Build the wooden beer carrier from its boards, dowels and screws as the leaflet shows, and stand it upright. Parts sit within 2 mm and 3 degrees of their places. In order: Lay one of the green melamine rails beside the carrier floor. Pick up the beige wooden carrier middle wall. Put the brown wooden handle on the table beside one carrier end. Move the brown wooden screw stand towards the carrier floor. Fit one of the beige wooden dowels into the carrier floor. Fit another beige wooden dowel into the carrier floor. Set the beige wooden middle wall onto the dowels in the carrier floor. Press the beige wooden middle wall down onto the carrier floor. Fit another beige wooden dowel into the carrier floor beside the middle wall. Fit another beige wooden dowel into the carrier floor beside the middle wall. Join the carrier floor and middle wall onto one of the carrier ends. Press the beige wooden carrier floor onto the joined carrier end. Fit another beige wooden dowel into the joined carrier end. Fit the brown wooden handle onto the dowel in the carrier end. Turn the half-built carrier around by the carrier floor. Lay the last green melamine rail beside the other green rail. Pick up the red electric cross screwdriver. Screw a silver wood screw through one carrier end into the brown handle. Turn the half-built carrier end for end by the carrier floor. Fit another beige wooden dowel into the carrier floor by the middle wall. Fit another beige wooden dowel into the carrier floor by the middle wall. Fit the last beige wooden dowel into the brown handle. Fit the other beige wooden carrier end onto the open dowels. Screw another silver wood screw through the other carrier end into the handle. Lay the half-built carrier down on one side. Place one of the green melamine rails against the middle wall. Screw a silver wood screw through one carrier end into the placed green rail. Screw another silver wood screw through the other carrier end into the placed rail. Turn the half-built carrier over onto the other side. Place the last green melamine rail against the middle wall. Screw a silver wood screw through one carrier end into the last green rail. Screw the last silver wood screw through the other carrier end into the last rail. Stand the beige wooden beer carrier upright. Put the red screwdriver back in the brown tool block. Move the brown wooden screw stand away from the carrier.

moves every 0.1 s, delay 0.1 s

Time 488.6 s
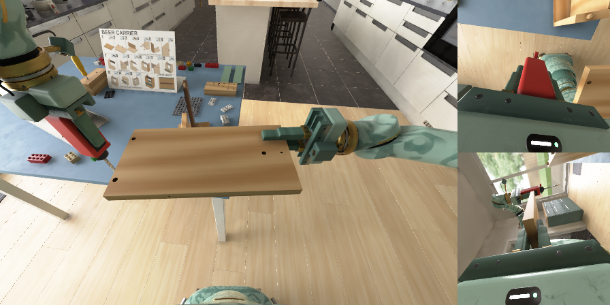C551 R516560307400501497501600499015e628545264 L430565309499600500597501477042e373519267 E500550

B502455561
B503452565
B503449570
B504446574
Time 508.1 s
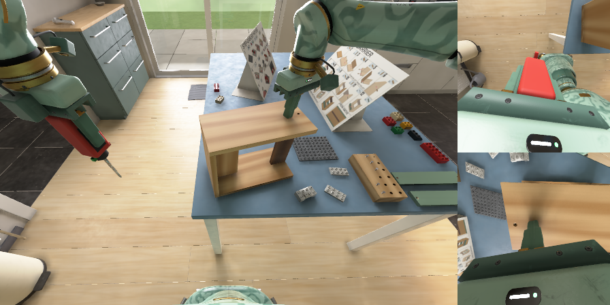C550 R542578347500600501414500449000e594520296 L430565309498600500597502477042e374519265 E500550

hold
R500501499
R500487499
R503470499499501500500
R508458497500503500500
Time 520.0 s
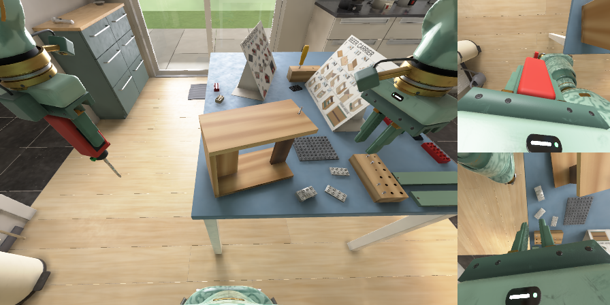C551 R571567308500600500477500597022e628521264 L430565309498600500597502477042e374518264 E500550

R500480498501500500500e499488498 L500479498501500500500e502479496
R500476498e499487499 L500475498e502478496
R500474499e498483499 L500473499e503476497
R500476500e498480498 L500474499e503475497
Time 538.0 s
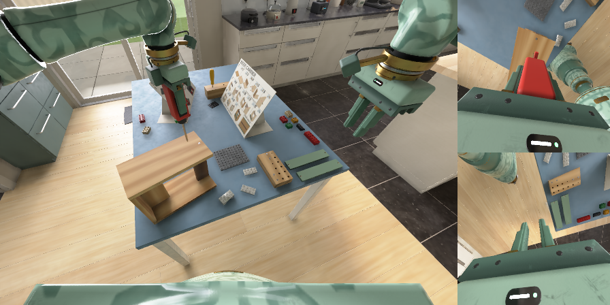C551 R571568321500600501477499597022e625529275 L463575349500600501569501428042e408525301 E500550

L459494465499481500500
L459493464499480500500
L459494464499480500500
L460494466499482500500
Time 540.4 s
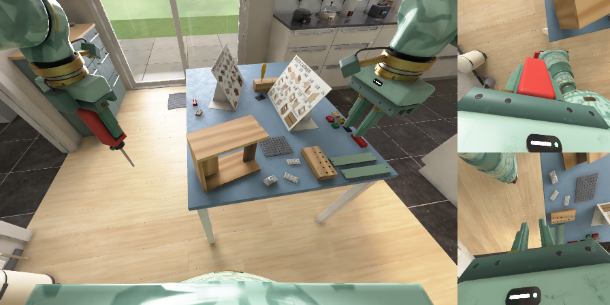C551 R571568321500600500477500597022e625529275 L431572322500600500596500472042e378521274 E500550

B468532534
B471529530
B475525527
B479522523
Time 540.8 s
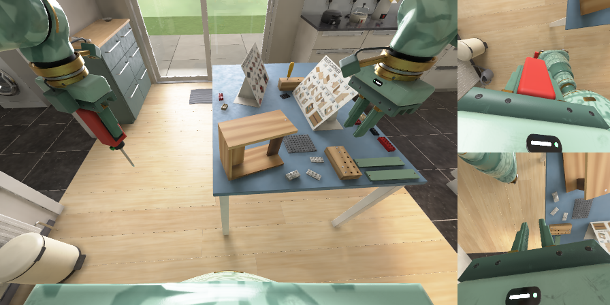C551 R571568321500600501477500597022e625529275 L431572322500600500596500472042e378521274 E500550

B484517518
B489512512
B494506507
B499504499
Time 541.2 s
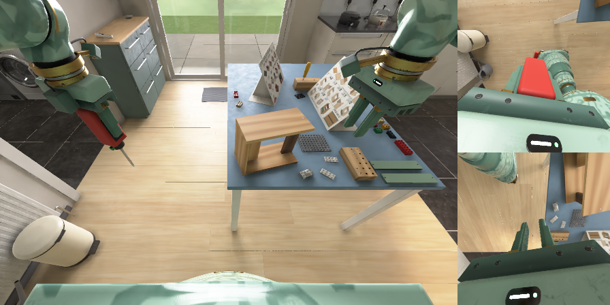C551 R571567321500600501477500597022e625529275 L431572322500600500596500472042e378521274 E500550

B504508490
B509516479
B515524468
B520531458
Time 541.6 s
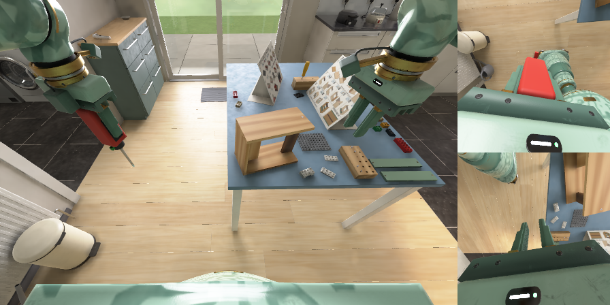C551 R570568321500600501477499597022e624529275 L430571322499600500596501472042e376521274 E500550

B523537450
B527543442
B530547436
B532550432
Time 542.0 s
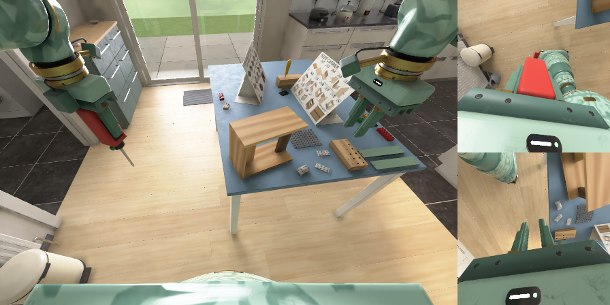C551 R571568321500600501477499597022e623529274 L430571322500600500596500472042e376521279 E500550

B533551431
B532550432
B531549435
B529546439
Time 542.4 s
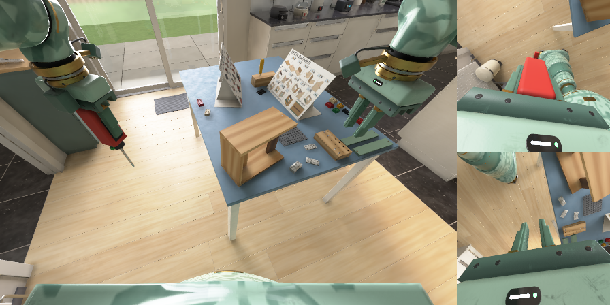C551 R571568321500600501477500597022e625529275 L431572322500600500596500472042e378521274 E500550

B525541445
B522535453
B517528462
B512521473
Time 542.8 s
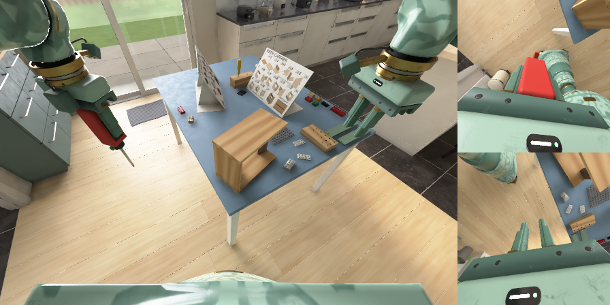C551 R571568321500600500477500597022e625529275 L431572322500600500596500472042e378521274 E500550

B507513484
hold
hold
hold
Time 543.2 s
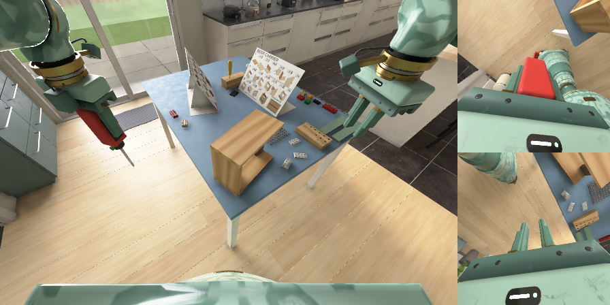C551 R571568321500600500477500597022e625529274 L431572322500600500596500472042e378521274 E500550

hold
hold
hold
hold
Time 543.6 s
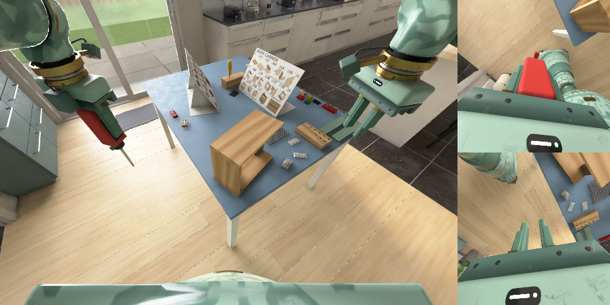C551 R571568321500600500477500597022e625529275 L431572322500600500596500472042e377521274 E500550

hold
hold
hold
R497506502503498503523
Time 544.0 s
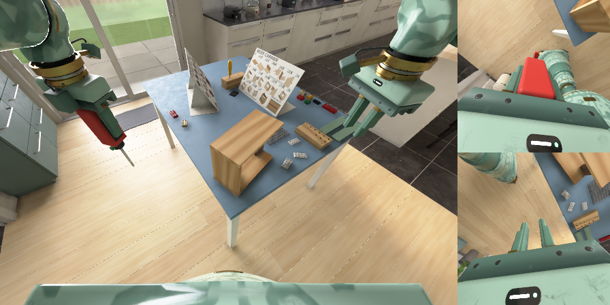C551 R571568321500600500477500597022e625529275 L431572322500600500596500472042e377521274 E500550

R493512505507496507500
R491518507510495510500
R489522508512494512500
R487523509513493513500
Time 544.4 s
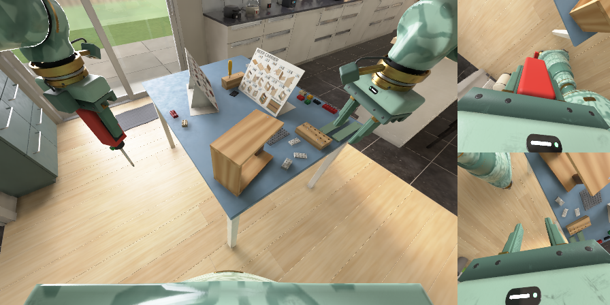C551 R568572323492599509473489596045e627533272 L431572322500600500596500472042e377521274 E500550

R487523510514492513500
R487522510514493513500
R487523509515493513500
R487522509515493512500
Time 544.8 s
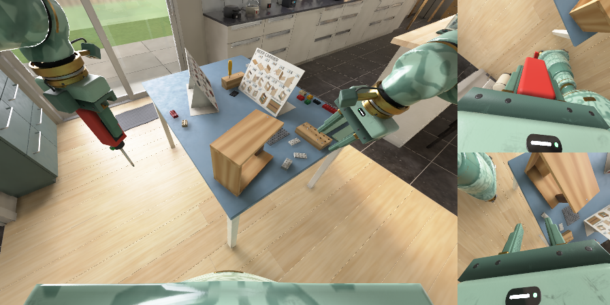C551 R562583328470591527468463587045e632544263 L431572322500600500596500472042e377521274 E500550

R488522509516494512500
R488521509516494512500
R488521509516494511500
R488521509516494511500
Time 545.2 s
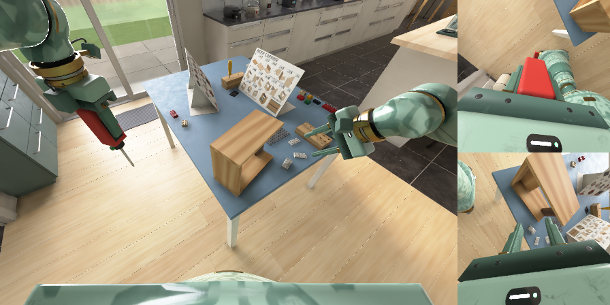C551 R557593332453577542468440574045e634549257 L431572322500600500596500472042e377521274 E500550

R488521509517495511500
R488521509517496511500
R488521508517496510500
R489521508517496510500
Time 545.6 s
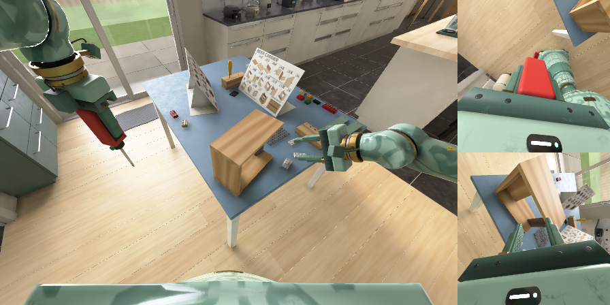C551 R552601336440560553474422557045e634554255 L431572322500600500596500472042e377521274 E500550

R489521508518496510500
R489520508518497510500
R490520508518497509500
R490521507518498509500e486528507
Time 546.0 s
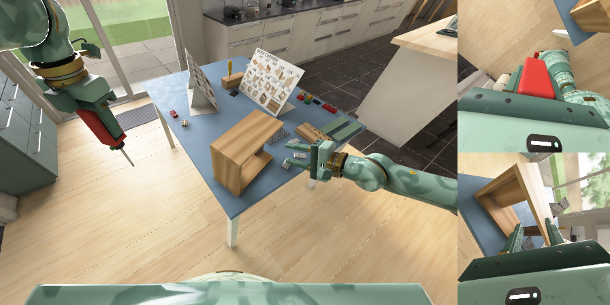C551 R547610340429533563485406532045e630565257 L431572322500600500596500472042e377521274 E500550

R489520508518498509500e482533507
R486520510516499509500e478535510
R483517514515500508500e474534513
R480511517510500505500
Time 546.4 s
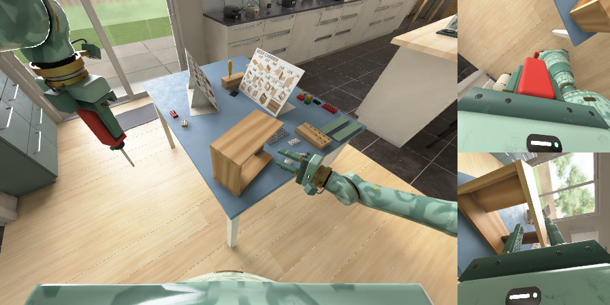C551 R542618343425510566495401510045e624575260 L431572322500600500596500472042e377521274 E500550

R479504517
R486501511
R496500504500501500500
hold
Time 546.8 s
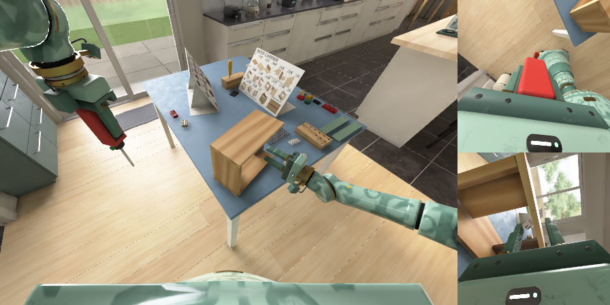C551 R535621350425501566500400501045e616583265 L431572322500600500596500472042e377521274 E500550

hold
R497498508501499501500
R493497516501497501500
R488498517
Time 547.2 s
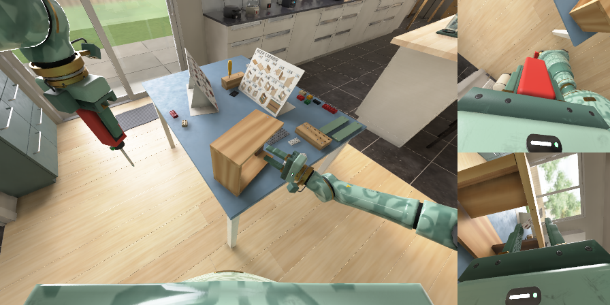C551 R534621351425500566500400500045e615583267 L431572322500600500596500472042e377521274 E500550

R487499514
R486499511
R486499511
R486500511
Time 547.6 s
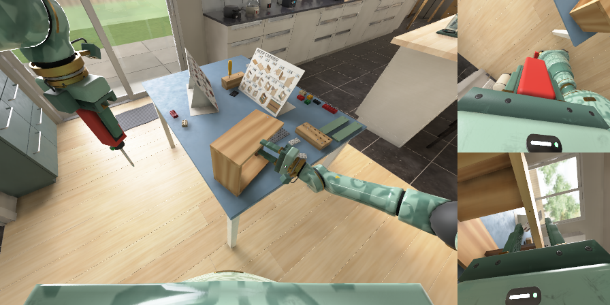C551 R528620358423499564501400500045e608584274 L431572322500600500596500472042e377521274 E500550

R486499512
R487499511
R488500510
R492499506
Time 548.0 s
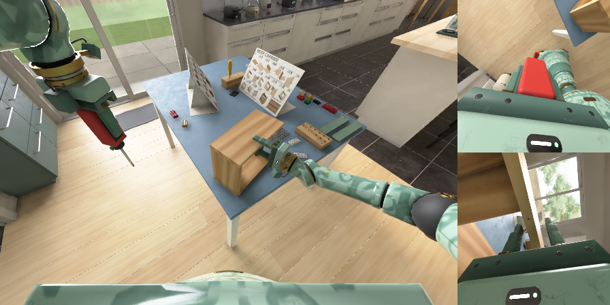C551 R523620363423499564501400500045e604584277 L431572322500600500596500472042e377521274 E500550

hold
hold
hold
R500500499500500500460
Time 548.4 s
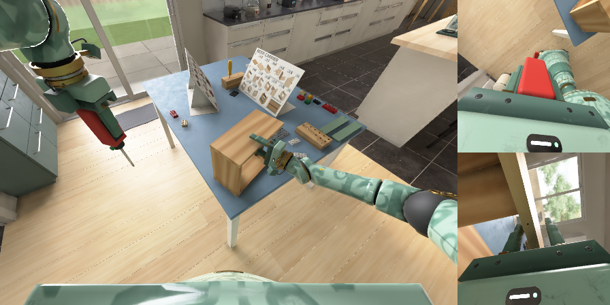C551 R521620364424500564501400500045e602585279 L431572322500600500596500472042e377521274 E500550

R500500499500500500460
R500499499500500500460
hold
hold
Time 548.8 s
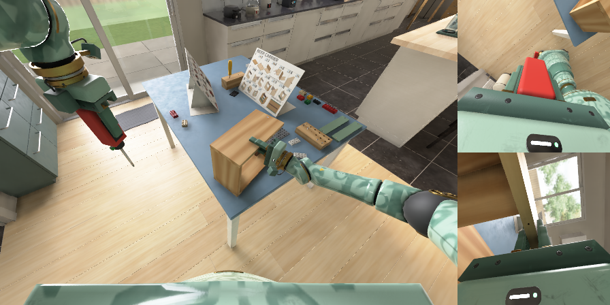C551 R521620364424499564501400500015e602585279 L431572322500600500596500472042e377521274 E500550

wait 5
R500485499
R500470499
R498453500503500499500
R494441498506500499500
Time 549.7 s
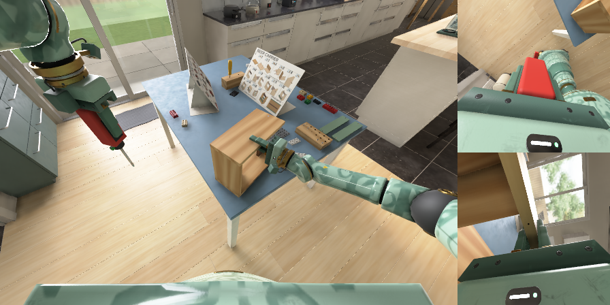C551 R521614364424504565497400503015e607581277 L431572322500600500596500472042e377521273 E500550

R491437498506499496500
R489438497507499496500
R488438497508499495500e500502498
R488440496507499495500e498498504
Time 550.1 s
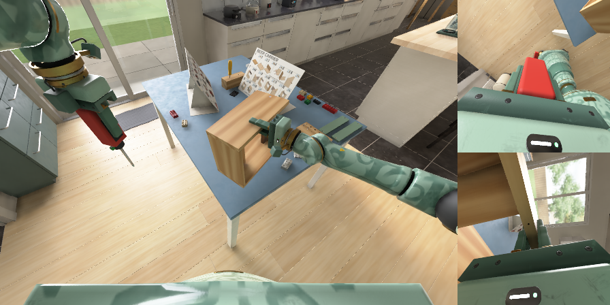C551 R519594363424510564487401500015e611578276 L431572322500600500596500472042e377521273 E500550

R486443495508498492500
R484453495509497489500
R483468495510496486500
R483484494510496485500
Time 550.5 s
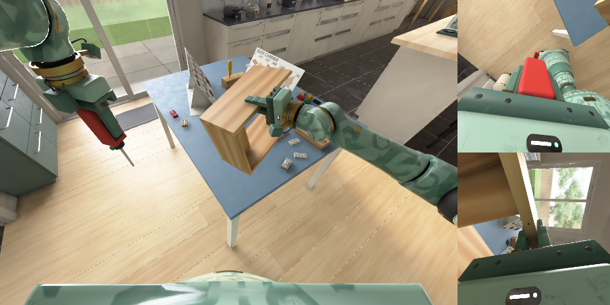C551 R513572361425520564468406492015e610571282 L431572322500600500596500472042e377521274 E500550

R485497493509496485500
R487503493508495485500e495487511
R489507493507494484500e495485511
R490507493507495483500e494485511
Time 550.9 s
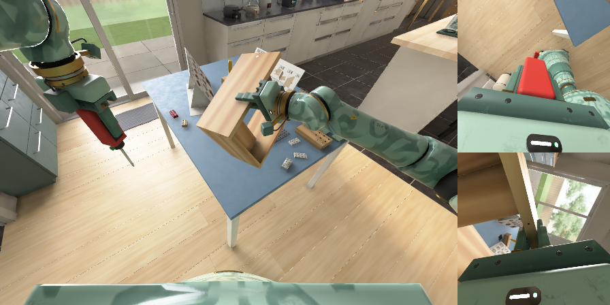C551 R507573359427530561450415482015e608567286 L431572322500600500596500472042e377521273 E500550

R491508492507494483500e494486511
R493509492507493484500e494486510
R495511493507493483500e495485509
R496509493508493483500e494484509
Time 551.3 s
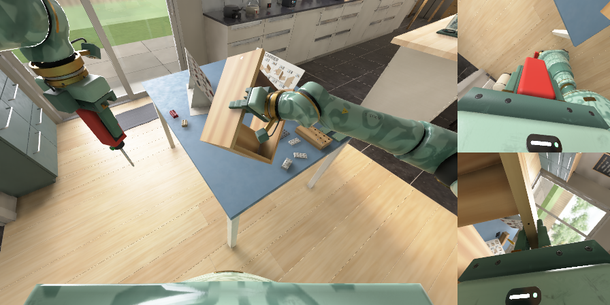C551 R503578357430544557433431471015e605561291 L431572322500600500596500472042e377521273 E500550

R497509492507491483500e495484508
R499510492506491483500e495484507
R502510492506492483500e494484507
R503509492507491483500e495484506
